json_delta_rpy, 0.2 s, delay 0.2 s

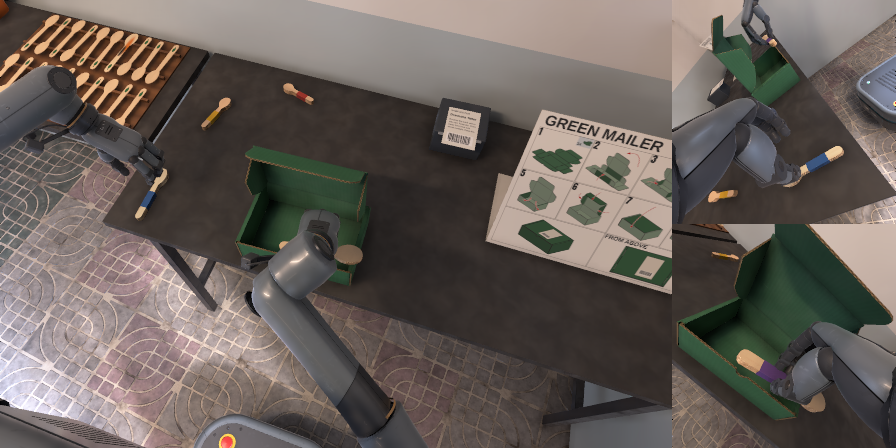R 533 -36 907, 5 1 -100, 99 15 5, 12, tips 17 29 124, 24 57 125, 6 58 125, -14 58 121. L 584 386 880, 1 -1 -100, -9 100 -1, 46, tips 17 -16 124, 26 -78 125, 6 -78 125, -15 -78 121. Base. Camera 209 -184 1659, 45 15 -88, 32 -95 0

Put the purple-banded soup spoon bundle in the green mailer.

{"right": {"position": {"x": 19.4, "y": 14.7, "z": -26.4}, "rotation": {"roll": 0.2, "pitch": -3.1, "yaw": -1.2}, "grip": 0.00}, "left": {"position": {"x": -0.1, "y": 0.4, "z": -0.1}}}
